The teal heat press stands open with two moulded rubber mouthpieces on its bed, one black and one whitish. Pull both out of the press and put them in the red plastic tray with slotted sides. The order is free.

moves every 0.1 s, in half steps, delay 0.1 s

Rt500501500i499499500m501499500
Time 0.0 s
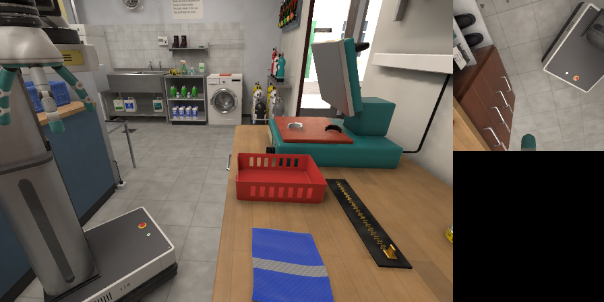C525 R413528352499600500436499577142t500418647i571541647m429541647e401466374

Ri496497501m504497501
Rt500520506i492496502m508496502
Rt500526507i492496502m508496502
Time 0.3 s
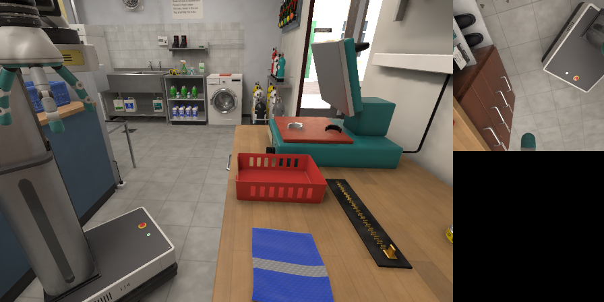C525 R413528352499600500436499577142t500420647i568539647m432539647e401466374

Rt500526505i492496501m508496501
Rt500530501i494496501m506496501
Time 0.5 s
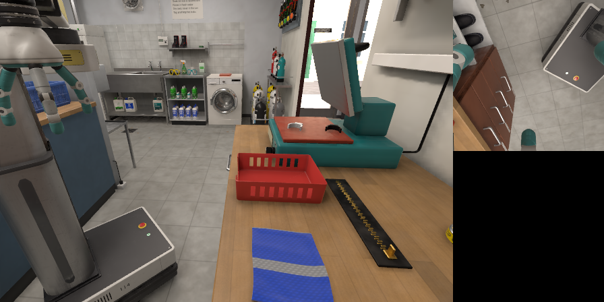C525 R413528352500600500436499577121t500440653i563536649m437536649e401466374

Rt500533496i494496500m506496500
Rt500533493i494496500m506496500
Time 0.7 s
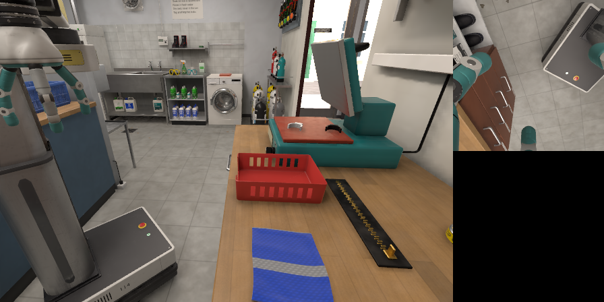C525 R413528352500600500436499577103t500458653i559534649m441534649e401466374

Rt500531488i495497499m505497499
Rt500529484i495497499m505497499
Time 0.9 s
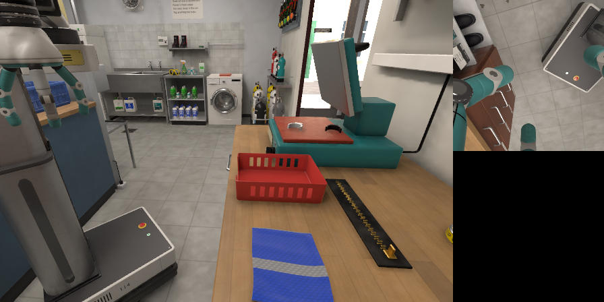C525 R413528352500600500436499577082t500480648i555531649m445531649e401466374

Rt500526482i495497499m505497499
Rt500523479i494497499m506497499
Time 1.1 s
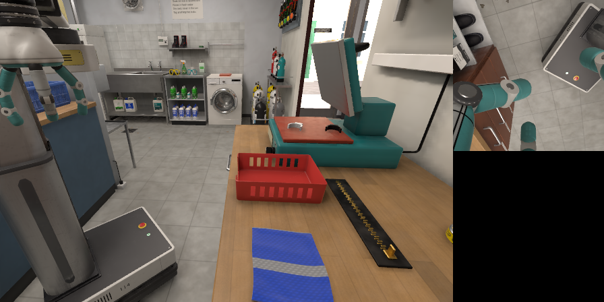C525 R413528352500600500436499577064t500499638i552530648m448530648e401466374

Rt500518481i494497498m506497498
Rt500515484i496498499m504498499
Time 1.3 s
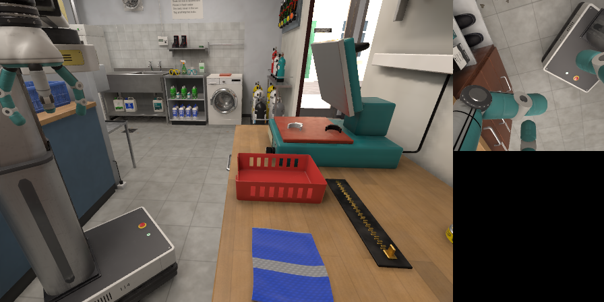C525 R413528352500600500436499577067t500513625i548528648m452528648e401466374

R512500507502488499500t500513486
R531500518503468496500t500507486
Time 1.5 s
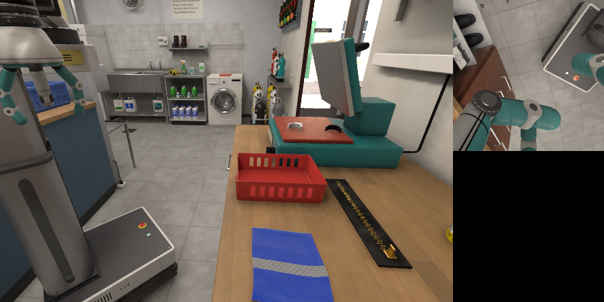C525 R413528352500600500435499576070t500523615i546526647m454526647e401466374

R550500531504448494500t500503492
R563500539505436493500t500500496
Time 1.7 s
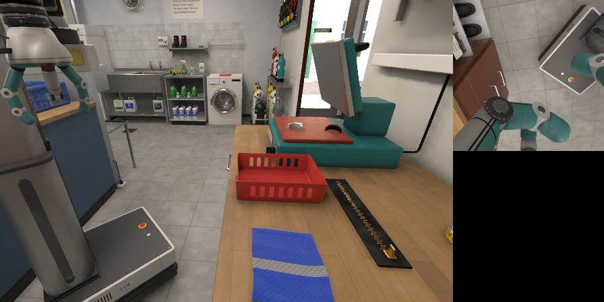C525 R417528355501600502425500566073t500528606i545526647m455526647e403466375

R571498542506428490500t500499497
R574498544506424488500t500499497
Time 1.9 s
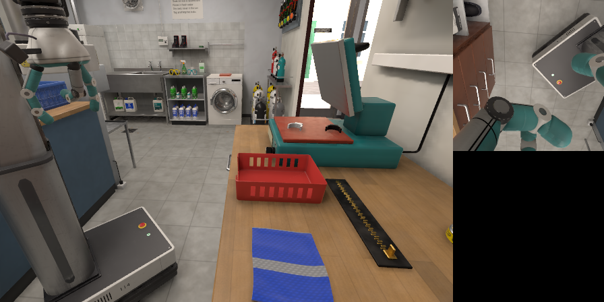C525 R424528359503600504411501545073t500528604i545526647m455526647e408466377

R575498546505422487500t500500496
R576498548505422487500t500500496
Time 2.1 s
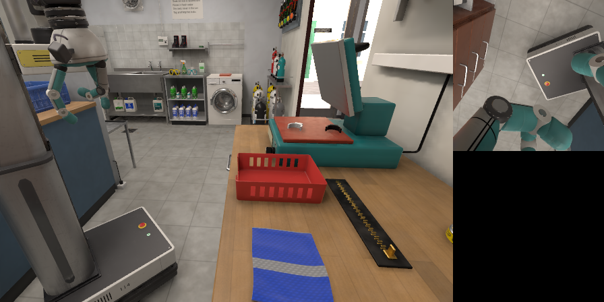C525 R432528364505600507402504519072t500527602i545526647m455526647e413466379

R577496545504422485500
R577496545501422484500t500500499
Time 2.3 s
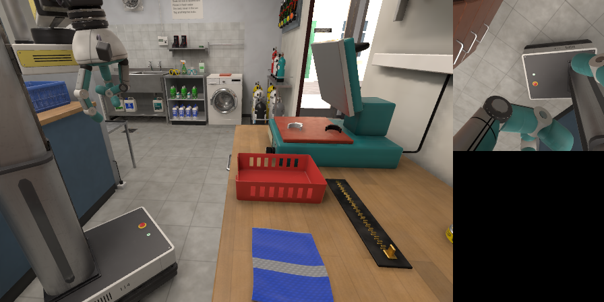C525 R440527369507599511401509490072t500527599i545526647m455526647e419466381

R575496546500422482500
R575496546499422480500t500500501
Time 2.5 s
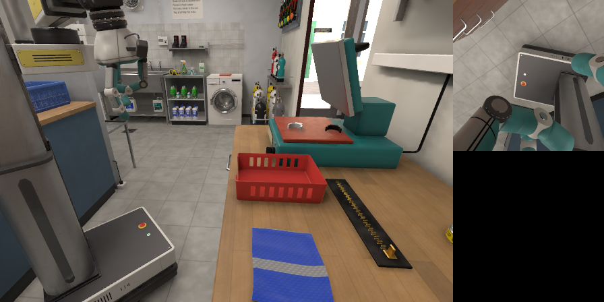C525 R449527374510599514408514463072t500527599i545526647m455526647e425466384

R575494546499424480500t500500502
R575494546499424479500
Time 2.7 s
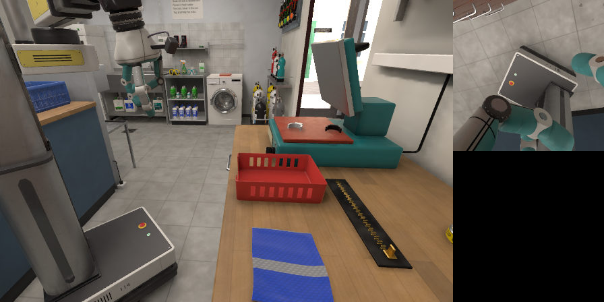C525 R457527379512598517424520438072t500528599i545526647m455526647e431466386

R575494546498424477500t500501502
R577494545495424476500t500501502
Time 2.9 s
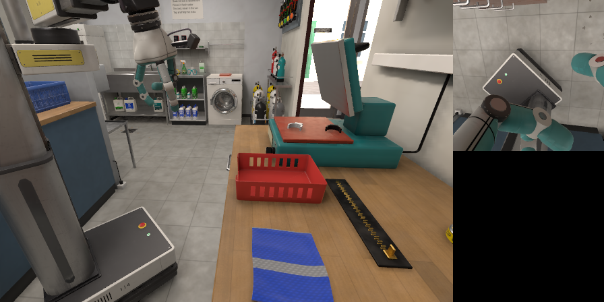C525 R465526384515597520446525420072t500528600i545526647m455526647e436466388

R577492545495424476500
R575492546494424474500
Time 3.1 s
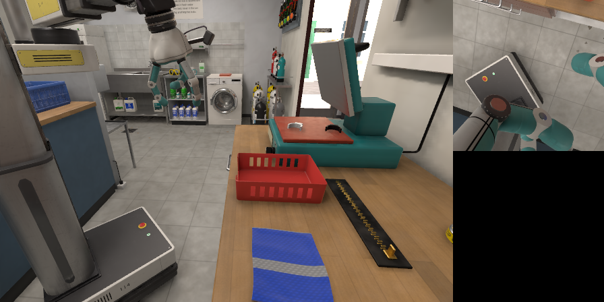C525 R473525389517596523472527408073t500528602i545526647m455526647e442466391

R575492546493426472500
R575494546493426472500
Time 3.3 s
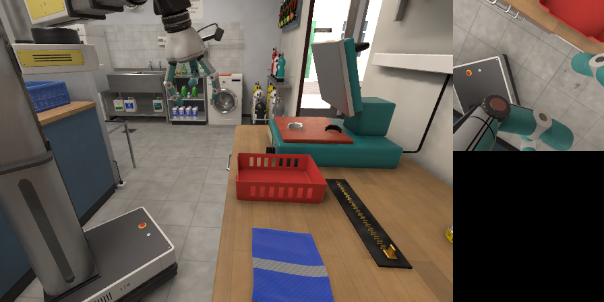C525 R481524394519595526501526403073t500529602i545526647m455526647e449466393

R575494546491426471500
R577492545490428469500
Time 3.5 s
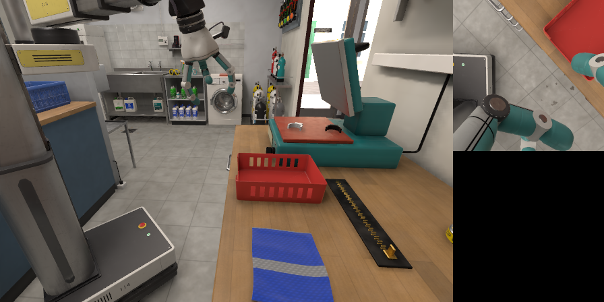C525 R489524399521593529529522407073t500529602i545526647m455526647e455466396

R575490546490428469500
R575490546488428470500
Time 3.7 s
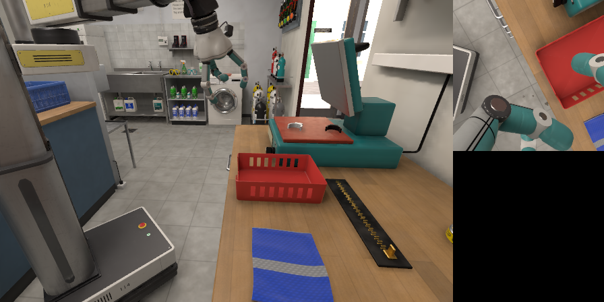C525 R497523404524592531555514417073t500529602i545526647m455526647e461466398

R577490545487428468500
R577490545486430467500
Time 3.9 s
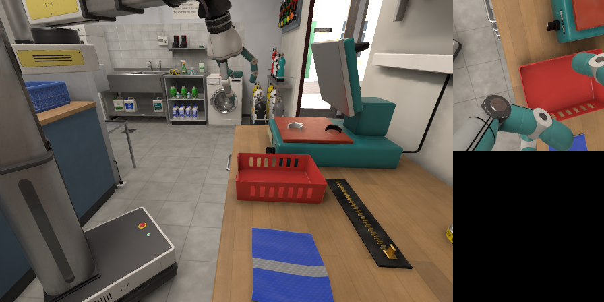C525 R505522409525591533576503435073t500529602i545526647m455526647e467466401

R575490546487430464500
R575490546485430465500
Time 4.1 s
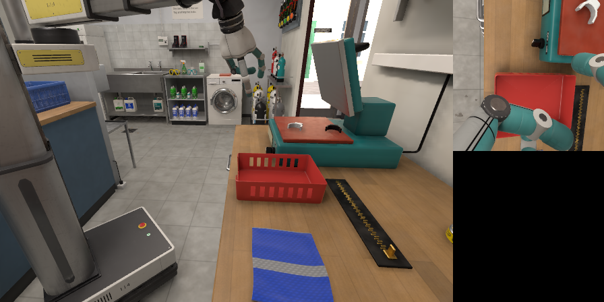C525 R514521414527589536589490456073t500529602i545526647m455526647e474466404

R575490546485430463500
R577490545484432461500
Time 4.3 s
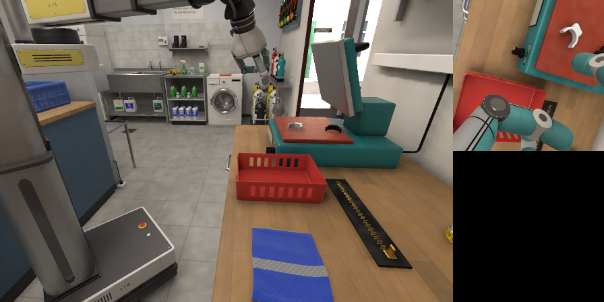C525 R522520419529588538595477481073t500529602i545526647m455526647e480466406

R575490546484432461500
R575490546482434462500
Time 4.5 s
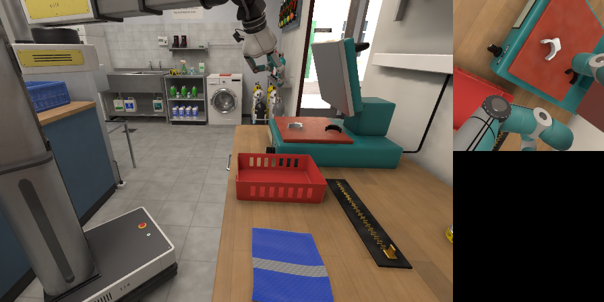C525 R530519424531586541593463507073t500529602i545526647m455526647e487466409

R574490544481436460500
R572490543482438462500
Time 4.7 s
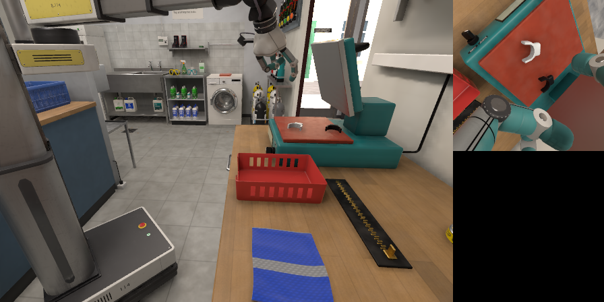C525 R538518429533584543582452531073t500529602i545526647m455526647e494466412

R562490537484446466500
R552492530486456471500
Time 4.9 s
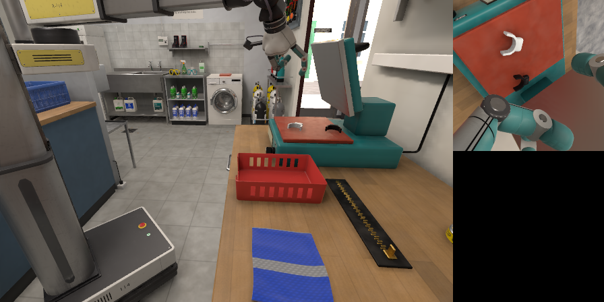C525 R546517433534583545566445551073t500529602i545526647m455526647e500466415

R533494522491472480500
R514496511497488490500
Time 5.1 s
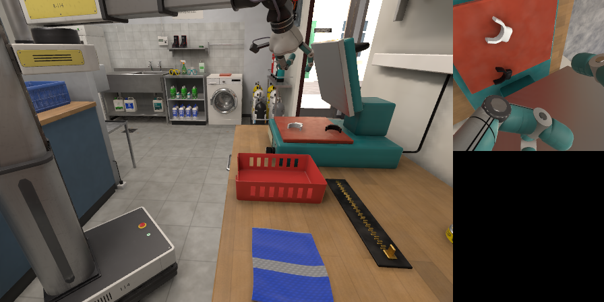C525 R551516436535581546552442562073t500529602i545526647m455526647e505466417

hold
R499500498
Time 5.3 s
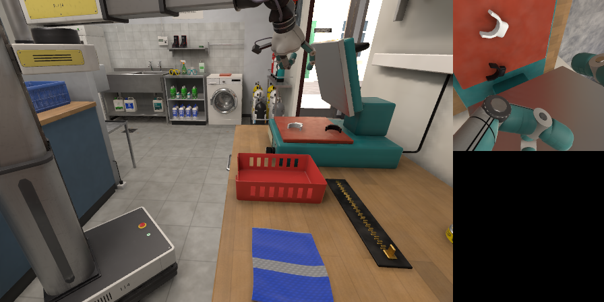C525 R551516437536581547549441564073t500529602i545526647m455526647e506466418

R499500498500500500500
R500504500
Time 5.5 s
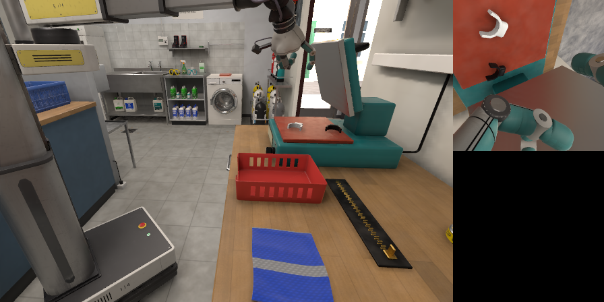C525 R551516437536581547549441564073t500529602i545526647m455526647e506466417

R500512500e500512500
R500526500e500526500
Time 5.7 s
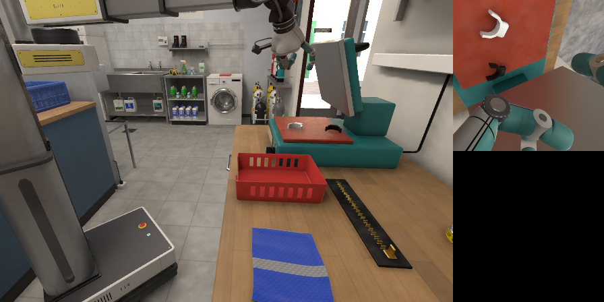C525 R551516437536581547549441564073t500529602i545526647m455526647e506466417

R500538500e500538500
R500548500e501544502
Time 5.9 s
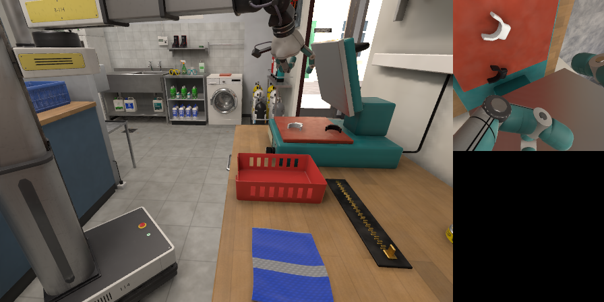C525 R551520437536581547549441564073t500529602i545526647m455526647e506469417

R500556500e504546505
R500558500e504546505
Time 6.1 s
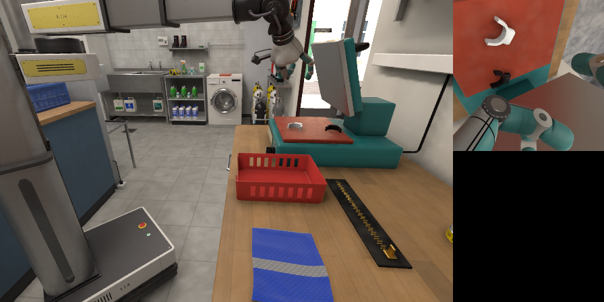C525 R551525437536581546549441564073t500529602i545526647m455526647e506474417

R500558500e504546505
R500554500e501546502
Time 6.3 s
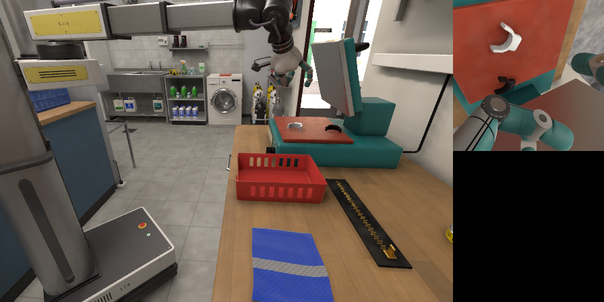C525 R551530437535582546550443565073t500529602i545526647m455526647e507479418

R500552500e500546500
R500554500e500546500
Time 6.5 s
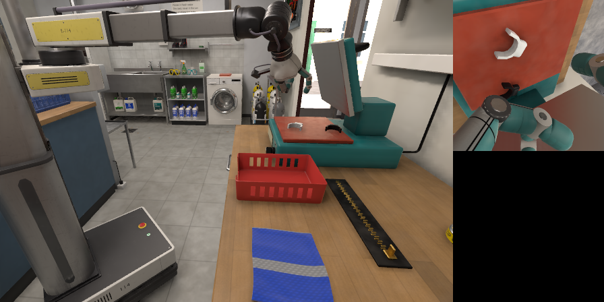C525 R551535437535582546550443565073t500528602i545526647m455526647e507484418

R500552500e500546500
R500552500e501546502
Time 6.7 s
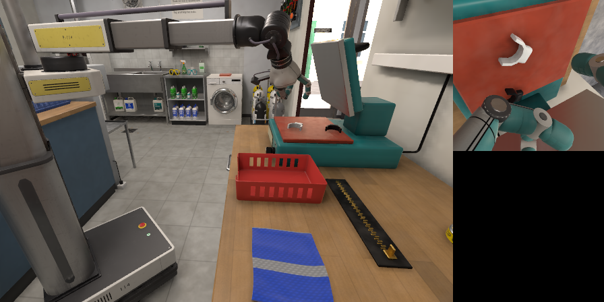C525 R551540437535582546550443565073t500529602i545526647m455526647e507489418

R500552500e501546502
R500554500e501546502
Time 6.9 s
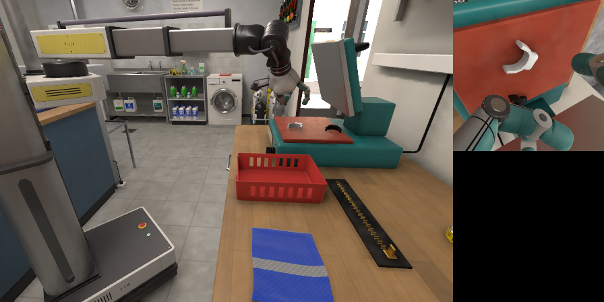C525 R551545437535582546550442565073t500529602i545526647m455526647e507494418

R500554500e501546502
R500552500e501546502
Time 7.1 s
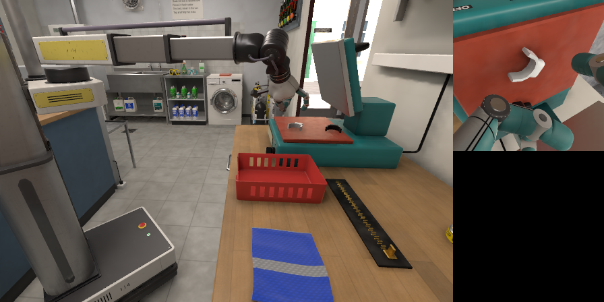C525 R551550437535582546550443565073t500529602i545526647m455526647e507499418

R500548500e497546499
R500538500e496542495
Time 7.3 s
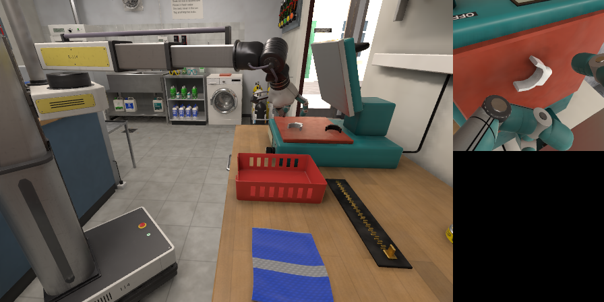C525 R551555437535582546550442565073t500529602i545526647m455526647e507504418

R500524500e496528497
hold
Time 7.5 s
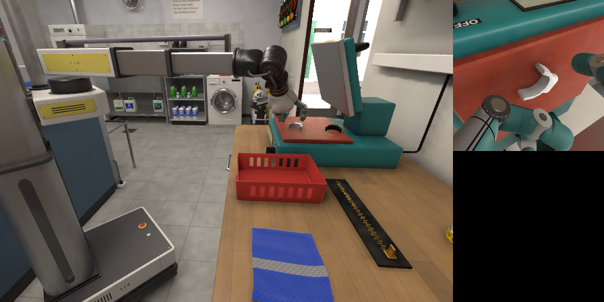C525 R552559437536581547549441564073t500529602i545526647m455526647e506508417

hold
hold
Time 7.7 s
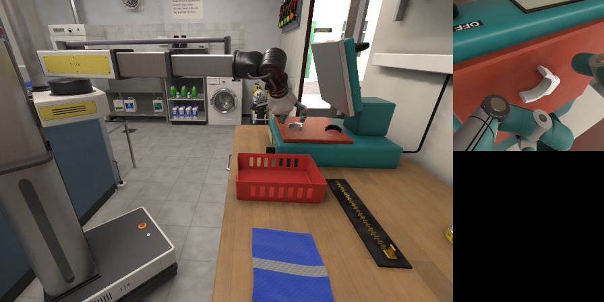C525 R552559437536581547549441564073t500529602i545526647m455526647e506510417

hold
hold
R510510506494502505500
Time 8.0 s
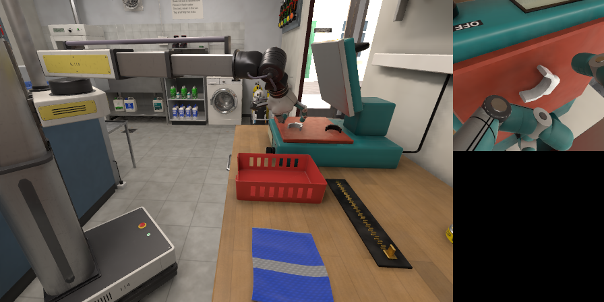C525 R552559437536581547549441564073t500529602i545526647m455526647e506510417

R522518514487502511500
R531524518484502512500
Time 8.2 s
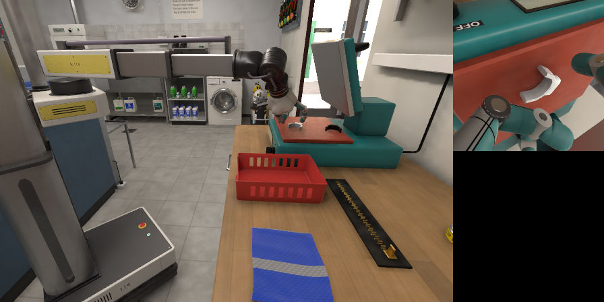C525 R552560437535582545550443565073t500529602i545526647m455526647e507510418

R530524517482504513500
R525518515484504512500
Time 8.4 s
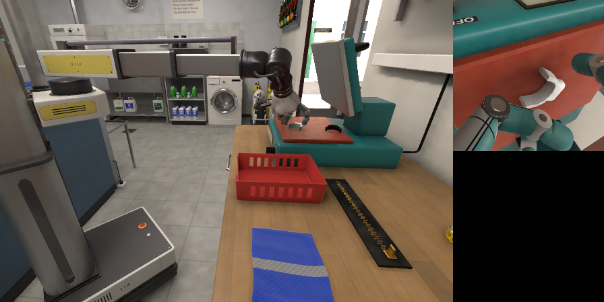C525 R555563439531586540553449568073t500529602i545526647m455526647e512510422

R519512511489502510500
R509506505
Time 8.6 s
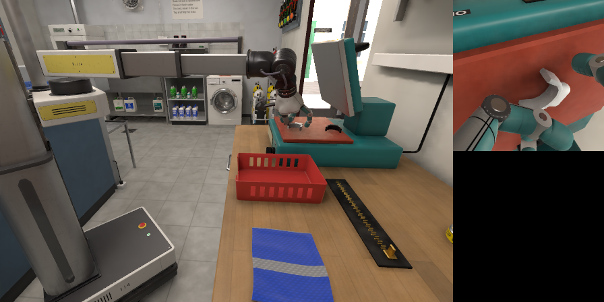C525 R558565440528590534556456570073t500529602i545526647m455526647e517510427

hold
hold
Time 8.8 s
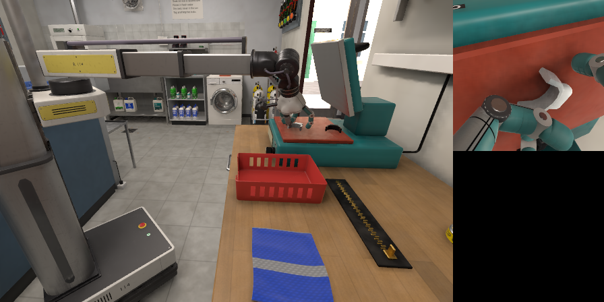C525 R559566441526591532557458570073t500529602i545526647m455526647e519510428

Ri492495500m508495500
Ri487492500m513492500
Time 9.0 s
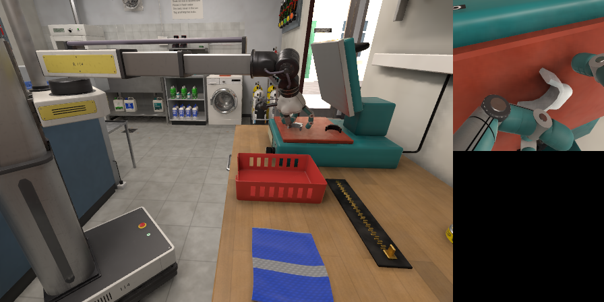C525 R559566441526591532557458570073t500529602i545526647m455526647e519510428

Ri487493500m513493500
Ri488493500m512493500
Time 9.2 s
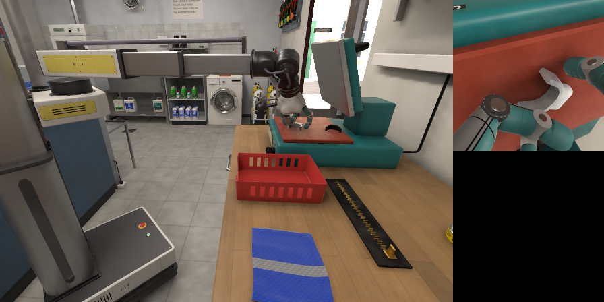C525 R559566441526591532557458570059t500529602i537521647m463521647e519510428

Ri491495500m509495500
Ri490494499m510494499
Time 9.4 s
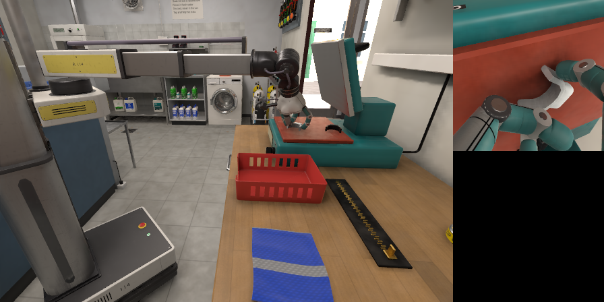C525 R559566441526591532557458570053t500529602i532518647m468518647e519510428

Ri488493498m513493498
Ri488494498m512494498
Ri489496498m512495498
Rm511496498
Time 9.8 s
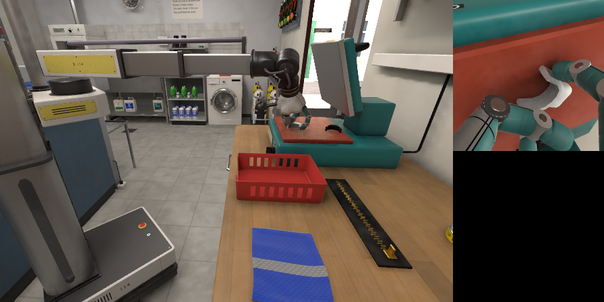C525 R559565441526591533557458570049t500529602i530516648m469516648e519510428

hold
hold
